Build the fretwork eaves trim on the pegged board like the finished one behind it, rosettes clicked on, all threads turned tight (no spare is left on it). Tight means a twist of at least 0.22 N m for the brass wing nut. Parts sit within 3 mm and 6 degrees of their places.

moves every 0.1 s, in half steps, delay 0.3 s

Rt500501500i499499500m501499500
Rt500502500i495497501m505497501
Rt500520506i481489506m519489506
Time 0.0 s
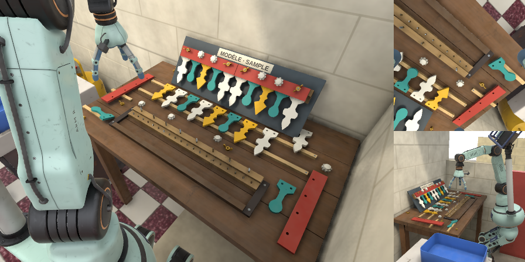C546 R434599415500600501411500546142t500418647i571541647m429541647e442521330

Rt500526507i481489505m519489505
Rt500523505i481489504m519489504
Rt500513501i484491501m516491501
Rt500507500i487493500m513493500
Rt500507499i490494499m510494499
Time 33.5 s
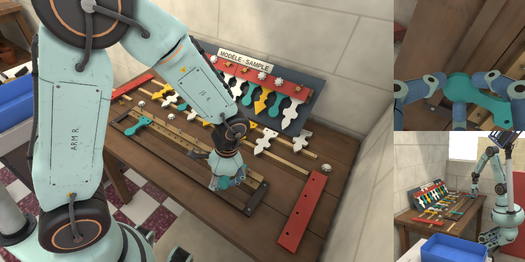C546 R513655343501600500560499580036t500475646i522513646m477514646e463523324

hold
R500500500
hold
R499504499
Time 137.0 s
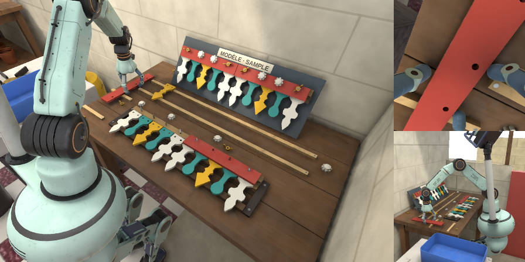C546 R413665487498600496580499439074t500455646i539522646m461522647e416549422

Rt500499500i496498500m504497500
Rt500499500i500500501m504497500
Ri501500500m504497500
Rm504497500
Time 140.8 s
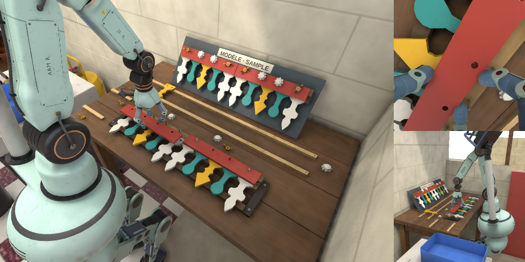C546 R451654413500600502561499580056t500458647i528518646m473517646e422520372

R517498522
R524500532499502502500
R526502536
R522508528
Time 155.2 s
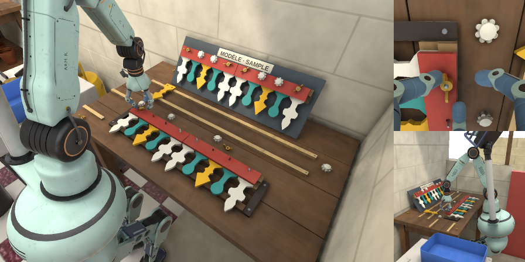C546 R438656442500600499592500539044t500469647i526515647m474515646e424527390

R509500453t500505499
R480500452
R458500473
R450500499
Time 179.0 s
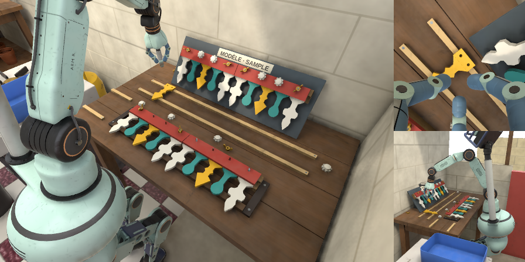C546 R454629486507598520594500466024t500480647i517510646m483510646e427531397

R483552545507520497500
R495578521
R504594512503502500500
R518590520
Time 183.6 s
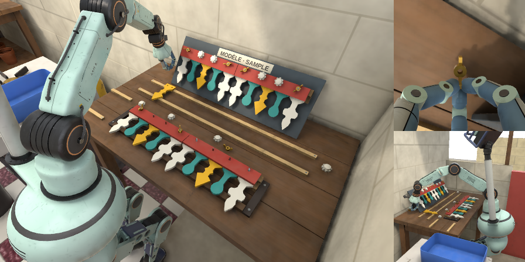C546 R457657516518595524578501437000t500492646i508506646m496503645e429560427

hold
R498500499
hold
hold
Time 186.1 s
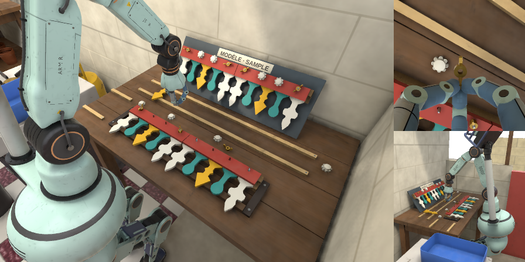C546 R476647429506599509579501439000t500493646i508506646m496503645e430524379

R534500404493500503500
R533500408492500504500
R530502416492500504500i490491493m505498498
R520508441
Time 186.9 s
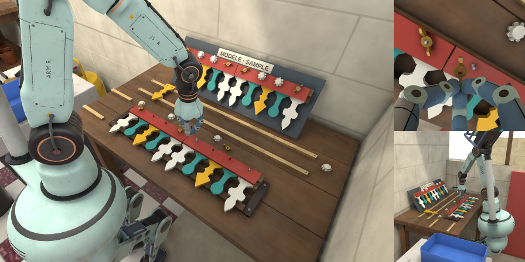C546 R489647389500600501579501439000t500493646i508506646m496503645e432522371

R500500500
hold
R506504499503500500500
R512506496508500499500
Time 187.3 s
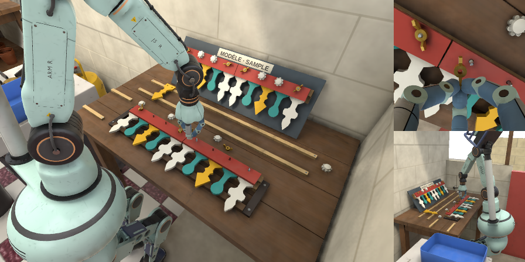C546 R489649387500600500579500439000t500493646i508506646m496503646e433522371

R517510493516500499500
R520512492517500497500
R513510495510500497500
R504512498
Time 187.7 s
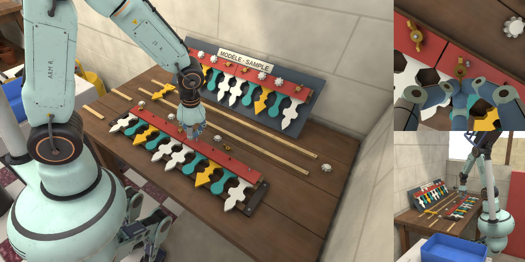C546 R491650387501600504579502439000t500493646i508506646m496503646e434523371

R500514500
R500516500t499510495m505497497
R500516500
R499514502
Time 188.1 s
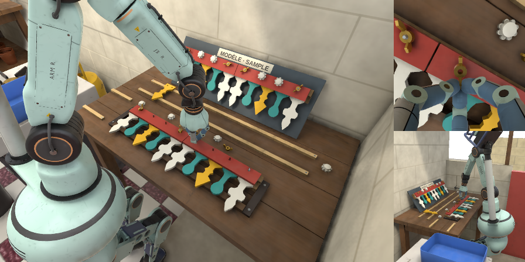C546 R493652386502599511580505440000t500493646i508506646m496503646e437524370

R499508502
R500502500
hold
hold
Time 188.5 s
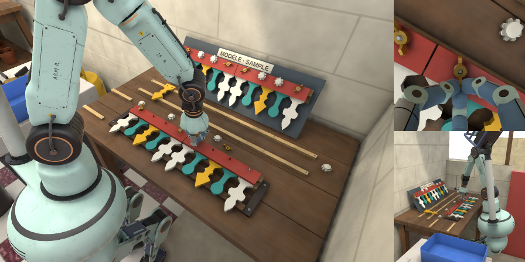C546 R493656386502599510580505440000t500493646i508506646m496503646e440525371

R507500497497500500500t500505497i495495496m503498498
R511502495492500501500t500501500i500500501m501500500
R510502497489500502500t500498500i502502500m498501500
R507504497490500500500t500497499i503503500m496503500
R506506499492500501500t500491499i509505500m489506501
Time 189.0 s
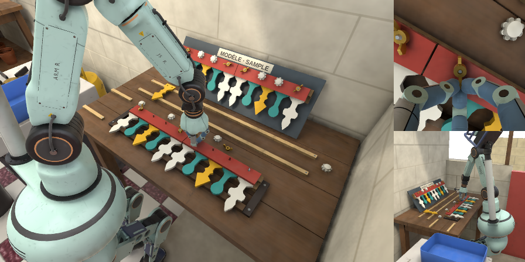C546 R494656386502600510580505440000t500493646i508505646m496503645e441525371

R506506499492500501500t500480498i518510500m480511501
Rt500478498i514507501
R502500501497500500500t500488499
R501498506t500499500
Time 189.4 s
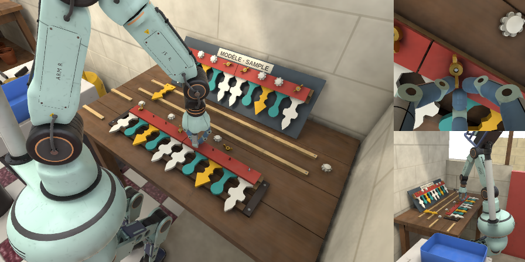C546 R495656385500600503580501440009t500486647i511508646m492505645e442526373

R503500517t500503501
R513500531m499501500
R525500537
R541502519
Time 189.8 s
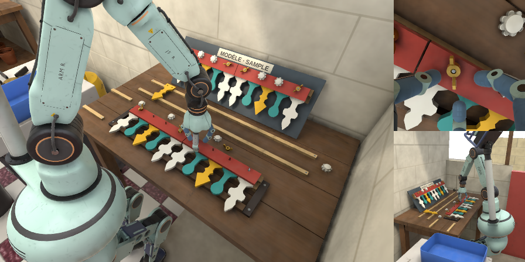C546 R495657386500600500580500440044t500468646i525515647m475514646e443527373

R548502495
R536500467t500502500
R513500450
R481500455t500505499
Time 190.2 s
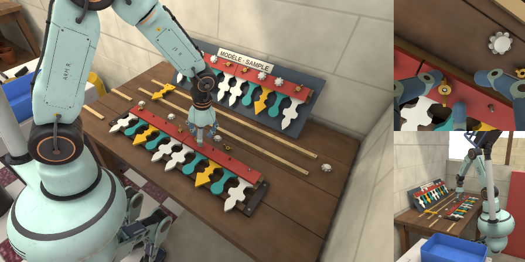C546 R500657391499600499580500440044t500468647i525515647m474515646e446529376

R456500472
R448498500t500503499
R456500528
R483502545t500497501
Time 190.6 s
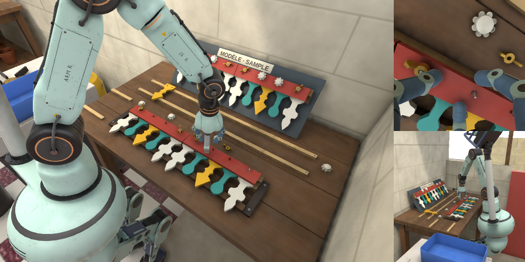C546 R504657383500600500580500439044t500469647i525515647m474515646e448529373

R512502550t500495502
R539502532t500494502
R550500506t500496501
R543500477
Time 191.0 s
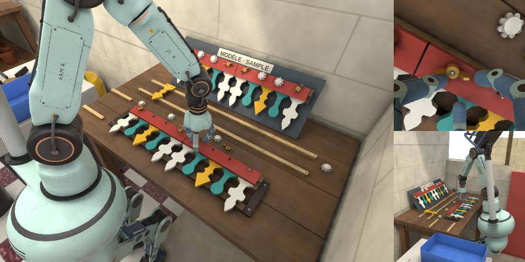C546 R496657387500600500580500440040t500475645i525515647m474515646e443527374

R522500455
R492500453t500504499
R466500461t500505499
R450500487t500504499i501500500
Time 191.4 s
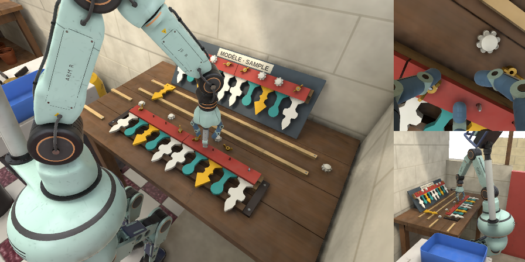C546 R505657388499600500580500440046t500465648i525515647m474515646e449530374

R450500516
R470500543
R498502552
R528502540t500496501
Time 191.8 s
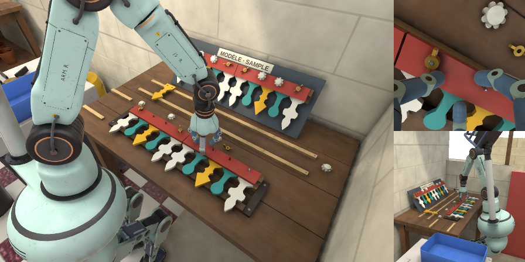C546 R500657382500600500579500439042t500473646i525515647m474515646e445528373

R547500516t500496501
R548500487
R532500461
R503500451t500503499
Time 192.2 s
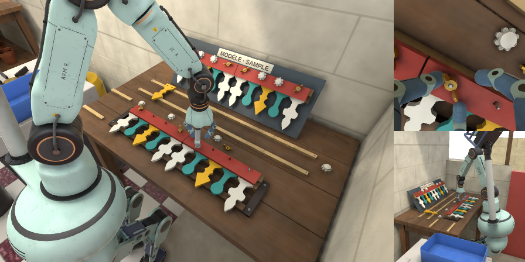C546 R498657391500600499580500440044t500470646i526515647m474515646e445528375

R475500456t500505499
R455500478t500505499
R448500505t500503500
R461500534
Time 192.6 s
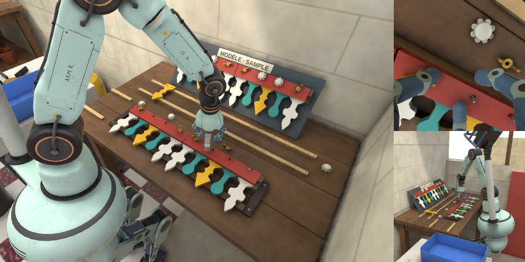C546 R505657385500600500580500439046t500466647i526515647m474515646e449530374

R484502550t500497501
R518502544t500495501
R544500528t500495501
R550500498t500497501
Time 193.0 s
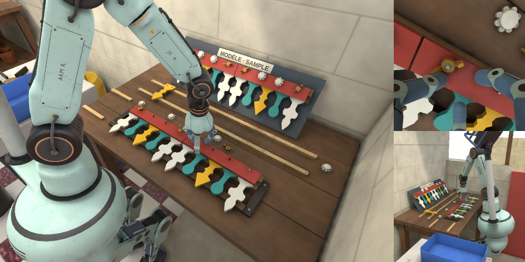C546 R496656385500600500580500440041t500475645i526515647m474515646e443527373

R541500470
R513500453
R487500452t500504499
R462500471t500505498
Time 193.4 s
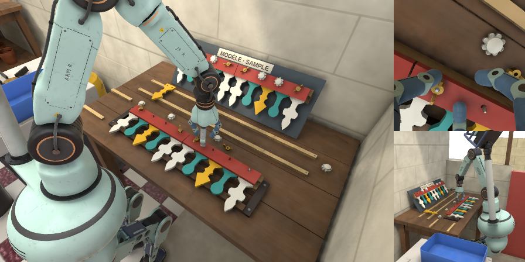C546 R503657391499600499580500440046t500467647i526515647m474515646e448530376

R447500492
R454502524
R473502545
R507502549t500496502
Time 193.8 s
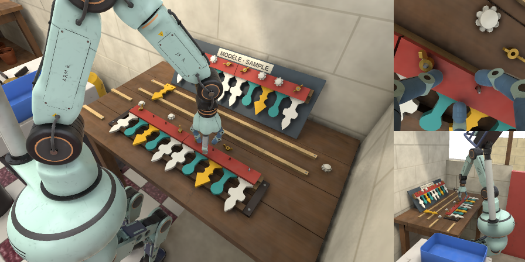C546 R502656383500600500579500439043t500471646i526515647m474515646e446528373

R534500539t500495502
R541500514
R539500493
R528502481
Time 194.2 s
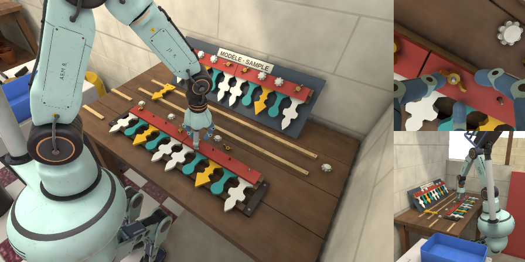C546 R497657390500600500580500440042t500472646i526515647m474515646e444528375

R519502479t500510498
R510500482t500511498
R503500485t500513497
Rt500514497
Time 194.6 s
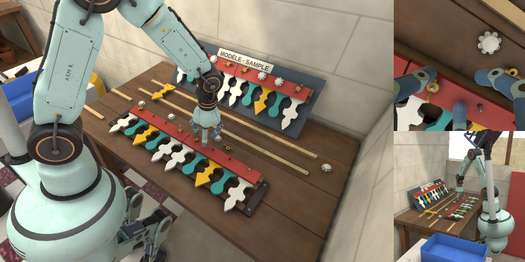C546 R504656390499600500580500440049t500462648i526515647m474515646e448530375

Rt500516496
Rt500517496
Rt500518495
R502500490t500519495
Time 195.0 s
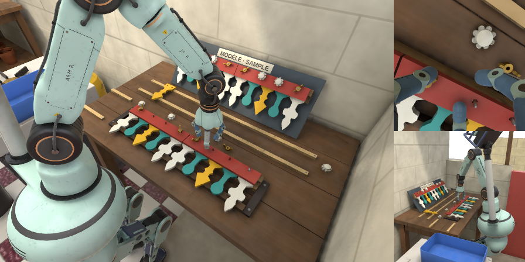C546 R505657389500600500579500439049t500462648i526515647m474515646e449530375

Rt500519494
R501500491t500520494
R500500497t500520493
R498496503t500521493
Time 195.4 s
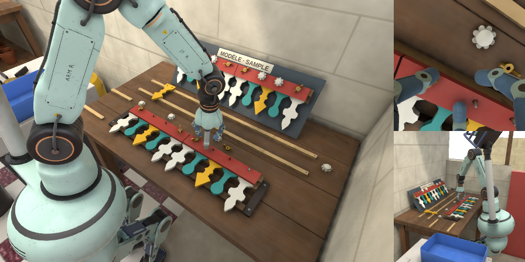C546 R505657389500600500579500439048t500464648i526515647m474515646e449530375

R497488505
R497478505t500517494
R498474503
R497478500t500507497
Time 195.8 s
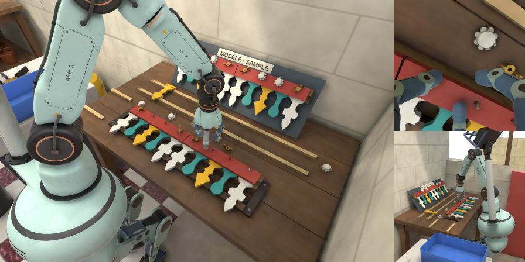C546 R504657389500600500579500439044t500470647i526515647m474515646e448530375

R500488500t500490504
R500496500t500486505
Rt500487504
Rt500493502
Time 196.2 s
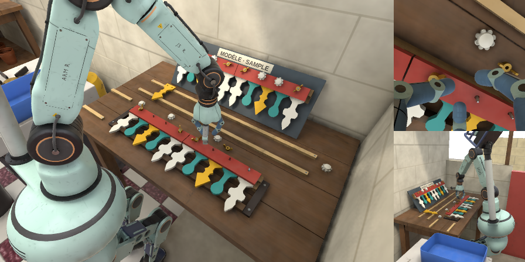C546 R503651390500600500580500440034t500486641i526515647m474515646e445528374

R500500500t500503501i495497500m503498500
R508500499500490500500t500504500m508495500
R521500495500474500500t500505500i495497500m505497500
R540500492500450500500t500505500i495497500m504497500
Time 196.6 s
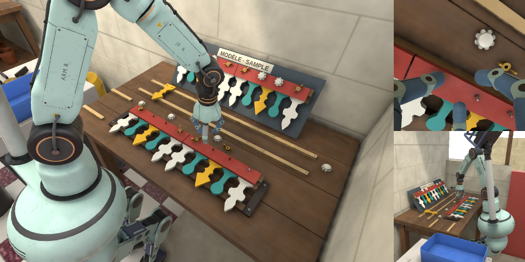C546 R503651390500600500580500440043t500471646i526515647m474515646e445528374

R560500488500428500500m503498500
R571502486500414500500t500505498i492496496m507496497
R575504484502406501500t500502500i498499499m502499500
R565514484502418501500t500505498i493496497m506497497
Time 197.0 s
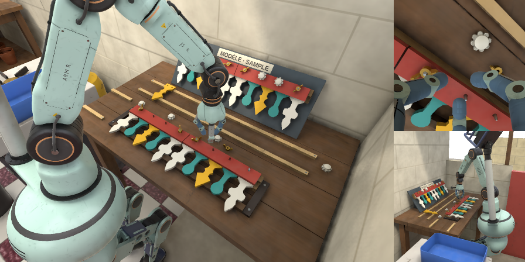C546 R508651389500600499591500458031t500477647i520511647m480512646e448529374

R551526490501436498500t500510497i488493495m511494495
R531532495500460497500t500499501i502502502m498501502
R511534498498482499500t500495502i506504503
R501522498m493504504
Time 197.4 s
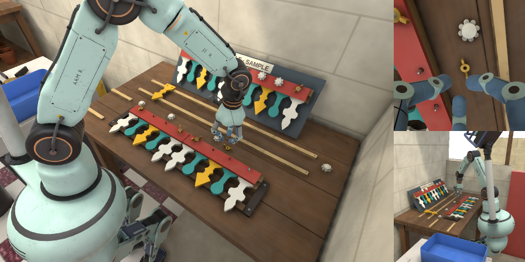C546 R523652386499600500598501521020t500481646i515508645m485509645e458536374

hold
hold
hold
R500514503503498500500
